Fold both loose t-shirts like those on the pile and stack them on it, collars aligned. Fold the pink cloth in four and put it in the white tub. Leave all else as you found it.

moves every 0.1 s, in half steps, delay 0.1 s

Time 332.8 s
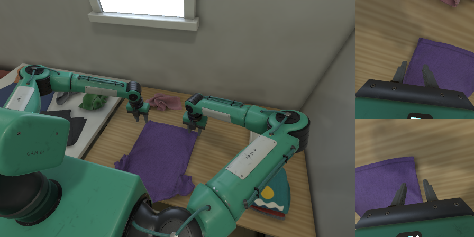C551 R511699389500600500593500464041e570610324 L440700412499600500598500481040e355610394

R500528533500494500500e476516527 L521528528502506500500e536518505
R501530529502494500500 L520530524502508500500e534524504
R500528525502494500500 L518528520500508500500e527524501
R501528518500494500500 L512528514500506500500e525524502
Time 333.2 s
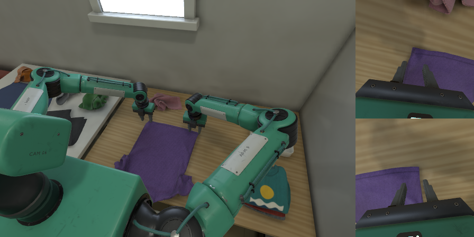C551 R512706396501600500595500469041e566613329 L445706418499600500597500475040e362614394

R501526510500494500500 L506526507500506500500e519522501
R501520504 L503520503e510516499
R500516500502498500500 L500514502e506512499
R497516497 L500516498e506512499
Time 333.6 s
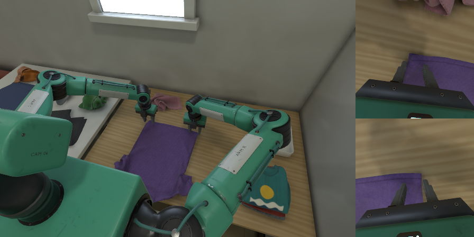C551 R512711398500600500596500472041e563617331 L446712420499600500596501472040e365618395

R498516499 L499516496
R500512500 L500514498
R500510498 L498510499
L498504499
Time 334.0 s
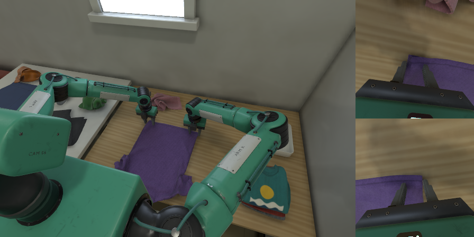C551 R512715398500600500596500472041e563618332 L446715420499600500596501472040e366620395

R500500498
R500498498 L500498498
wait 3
R500500498 L500502498
R500504498 L500504498
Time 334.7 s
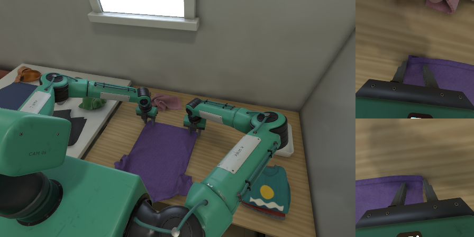C551 R512716398500600500596500472041e563619332 L446716420499600500596501472040e366620395

R500506498 L500504498
R498504499 L500504498
R498504499500500500497 L500506498
R500504498500500500496 L498506499
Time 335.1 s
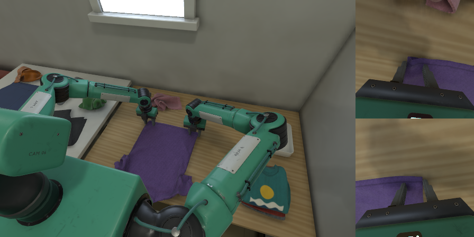C551 R512717398500600500596500472041e562620332 L446717420499600500596501472040e367621394

R500504498 L500504498
R500506498500500500503 L500506498
hold
R500506498500500500497 L500504498500500500495
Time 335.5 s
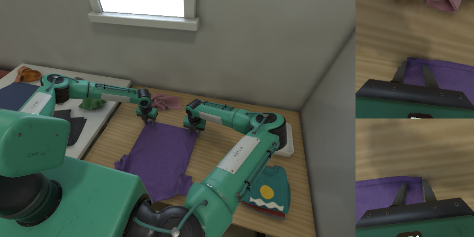C551 R512717398500600500596500472037e562620332 L446718420500600500596500472040e367622394

R498506499 L501504498
R496506499500500498492 L501506498500500500494
R494504500 L503506497
R494506500500500498492 L503504497500500500495
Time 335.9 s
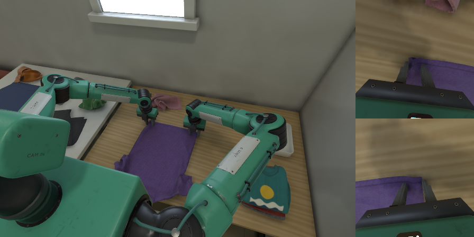C551 R511717398500600501596500472032e562620332 L447718420500600500596500472029e367622394

R494506500 L505504497
R496506499498500500496 L505504497500500502495
R494504500 L507504496
R494506500500500500494 L505504495500500500495
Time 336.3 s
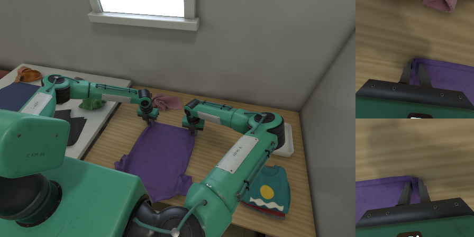C551 R510717399500600500596500472019e561621333 L448718420500600500596500472019e368622394

R494506500 L505504495500500500500
R493504498500500498493 L505504495500500500493
R491506498500500498493 L509504496500500500493
R492506500 L507504496
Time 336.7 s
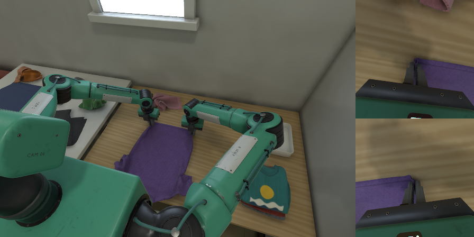C551 R509717399500600501596500472005e560621333 L449718419500600500596500472006e369622394

L505504497
hold
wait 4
R497500497 L500498498
R498494499498502500500 L500494498
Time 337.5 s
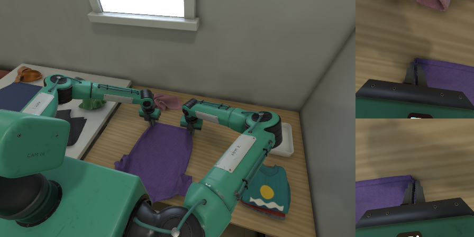C551 R508717400501600501596500472005e560621334 L450718419500600500596500472006e370623394

R500490500 L500488500
R500486500 L500486500
R500488500500500502500 L500488498
R500490500 L500492500498500500500
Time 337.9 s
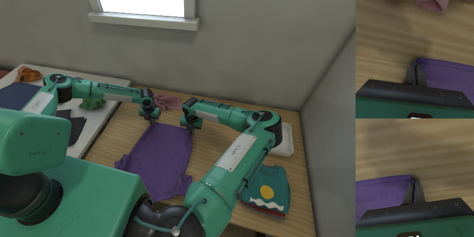C551 R508716400500600500596500472004e560620334 L450716419500600500596500472005e369622395

R501496504 L501494504
R500498508 L500498506
R501498512 L501500512
R502498516 L502498516
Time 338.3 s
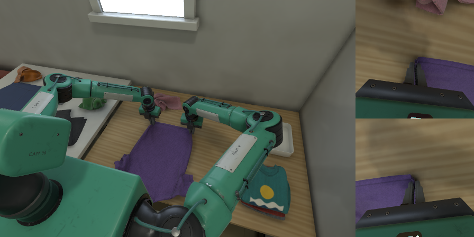C551 R508715401499600500596500472004e560620334 L450715420500600499596500472005e370622395

R505498519 L504498517
R505498521 L505498519
R503498522 L505498519
R503498522 L503496520
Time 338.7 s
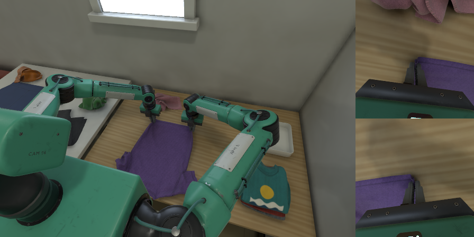C551 R509715405499600500596500472004e558621336 L451715424500600499596500472005e372623394

R503498520 L502498518
R502498516 L502498516
R502498510 L503498512
R501498506500500500505 L501498506
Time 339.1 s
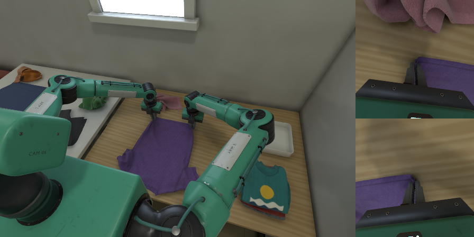C551 R510715410499600500596500472004e556622337 L452715429500600499596500472005e374624394

R500498502
R502498500500500500513
R507498496
R509498496502500500509
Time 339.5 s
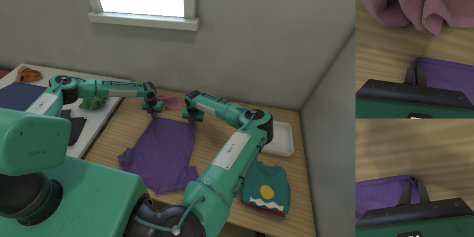C551 R511715411499600499596500472019e555623338 L452715430500600499596500472005e374624394

R511498495
R511498495e497496505
Re495496505
hold
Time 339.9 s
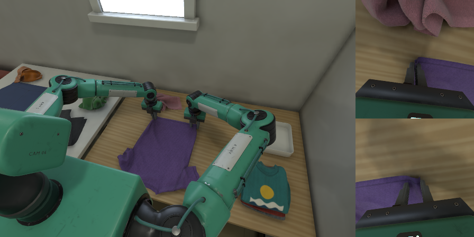C551 R513715410499600500596501472028e556622337 L453715429500600499596500472005e374624394

hold
hold
R509494494500500500503
R516490492500500500505
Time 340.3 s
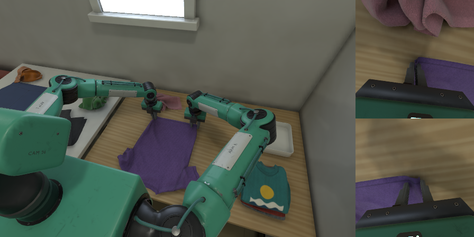C551 R513715410499600500596500472028e556621337 L452715430500600499596500472005e374624394

R522486490 L500498498
R522482488500500500503
R518480489
R512478491
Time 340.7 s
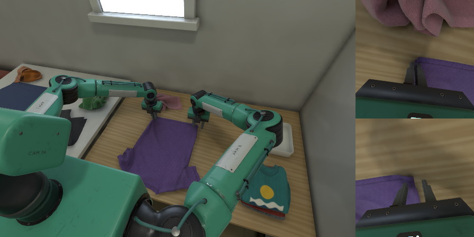C551 R518712408499600500596501472036e560620334 L453715430500600499596500472005e374624394

R504478491
R496480491500500502500
R491482488501500504500
R488480485501500506500
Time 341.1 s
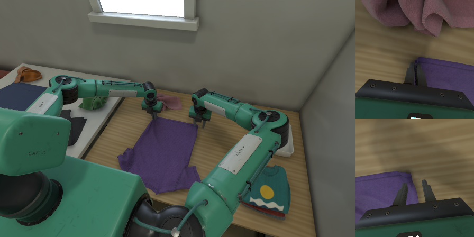C551 R519708406498600500596502472036e563618332 L453715430500600499596500472005e374624394

R485480481501500506500
R482480480501500504500
R476480477501500504500
R471478474501500504500
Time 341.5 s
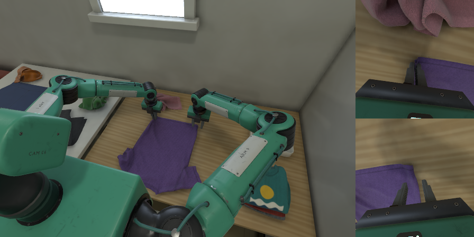C551 R515704403495600501596505472036e565616329 L453715429500600499596500472005e374624394

R470478470501500506500e507488494
R467480467501500506503 Le511498501
R461480467
R456478464501500504500
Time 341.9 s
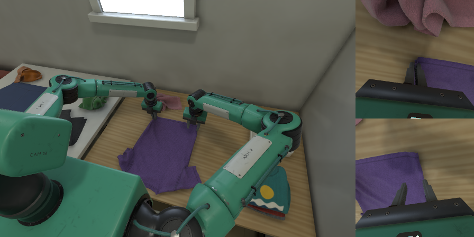C551 R508700397491600503595509472039e568613327 L453715429500600499596500472005e375624394

R453480460499500504500
R451478461499500504500
R447478460501500506500
R442478457
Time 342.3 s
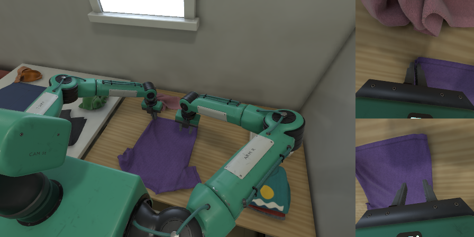C551 R498696389488599503595512472039e568611326 L453715429500600499596500472005e375623394

R437476454501500504500
R431476454501500504500e489490513
R428478450501500506500e480490519
R421478448
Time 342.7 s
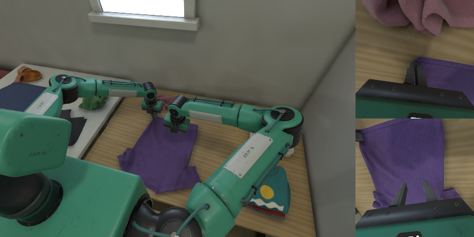C551 R484691380485599504595516472039e567610328 L453715429500600499596500472005e375623394

R419476448501500504500
R415476447501500506500
R408476445
R413476448501500504500e451490541
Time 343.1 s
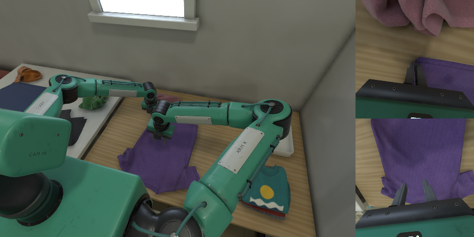C551 R466686369481598505594519472039e561608334 L453715430500600499596500472005e375623394

R444484467 Le504504499
R478494487
hold
hold
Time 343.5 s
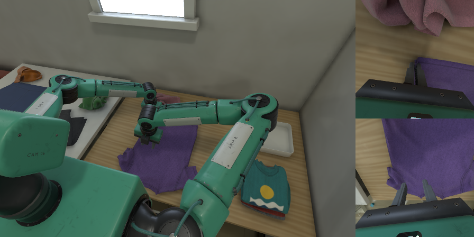C551 R456684363480598506594520472039e554608339 L452716429500600499596500472005e375623394

L500498498
hold
R490504501
R470510503
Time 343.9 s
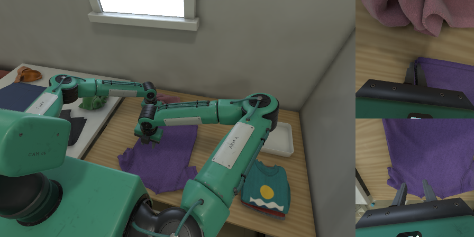C551 R456684363480598506594521472039e554607339 L452715430500600499596500472005e375623394

R453516504500498498500e454508532
R448518505
R450518504500500498500
R452518504500500498500
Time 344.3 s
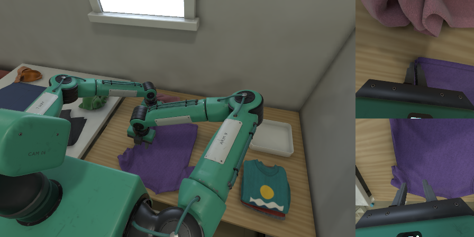C551 R446688365481598505594520473039e546609345 L452715430500600499596500472005e375623394

R452518504500500498500
R452518504500500498500
R452518504
R452516504501500498500e450508521
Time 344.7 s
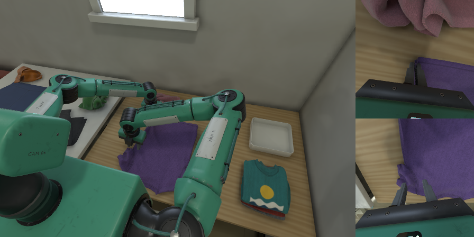C551 R436692366483598504594518472039e535613351 L452715430500600499596500472005e375623394

R452516504
R452518504500500498500
R452518506500500498500
R452518504500498498500
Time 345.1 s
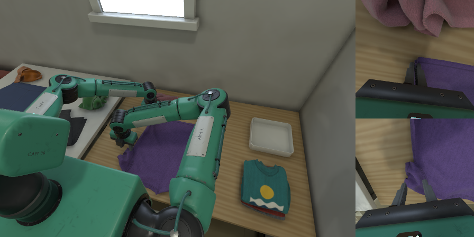C551 R425696368484599504595516472039e524615355 L452715430500600499596500472005e375623394

R452518504
R452518504501500498500
R464512503e454510507
R484504500500500500500e478502503
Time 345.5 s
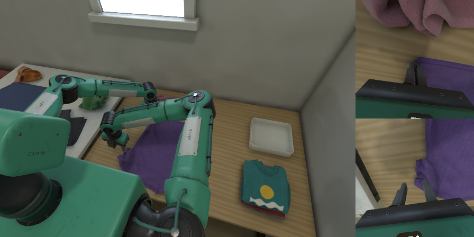C551 R415700369486599504595514473039e512619358 L452715430500600499596500472005e375623394

R498498499
hold
hold
hold
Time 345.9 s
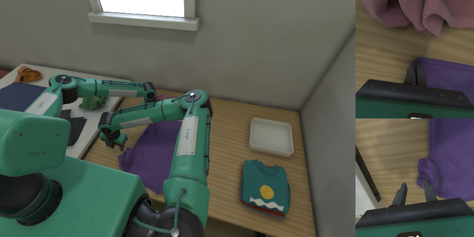C551 R414700369486599503595514473039e509619359 L452715430500600499596500472005e375623394

R503508487499500496500
R505518478498500492500
R504520476499500490500
R505518478499500490500
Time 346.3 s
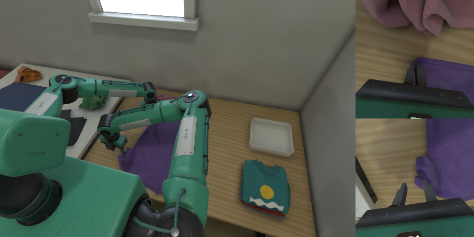C551 R414703367490599503596511473039e508620359 L452715430500600499596500472005e375623394

R504518483498500490500
R503518487498502492500
R502518491
R503520495500500498500
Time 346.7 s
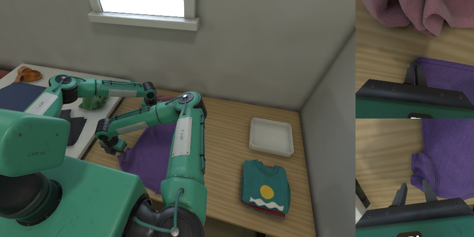C551 R415707364496600501596504472039e504621359 L452715430500600499596500472005e375623394

R503518495
R501518496
R500516498
R501516498
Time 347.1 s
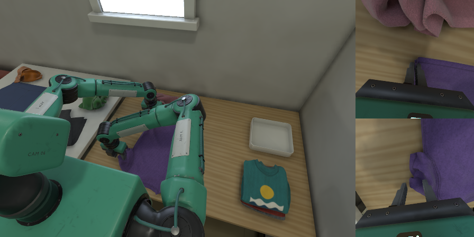C551 R415712363497600501596503472039e503624359 L452715430500600499596500472005e375623394

R501518496
R501516498e494506500
R501508498
hold
